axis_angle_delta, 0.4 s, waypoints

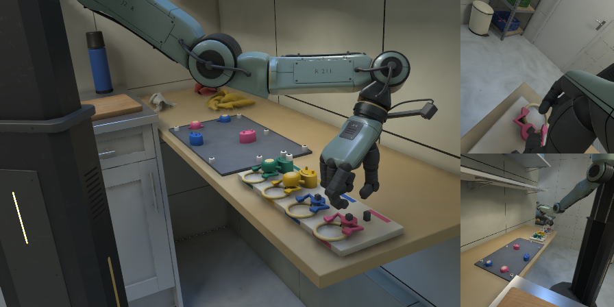R 33 -594 71, 0 -1 -100, -78 62 -1, 23, tips 23 27 129, 22 85 131, 8 53 89, -13 49 79. Base. Camera -778 -619 493, 89 29 -36, 28 -96 -8

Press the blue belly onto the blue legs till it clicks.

position: -0.1 -0.2 0.4; rotation: 0.52 0.42 0.74 0.5; gripper: 2.3; thumb: 0.0 0.0 0.0; index: 0.0 0.1 0.1; middle: 0.0 0.0 0.0; ring: 0.0 0.0 -0.1
base: 0.0 0.0 0.0
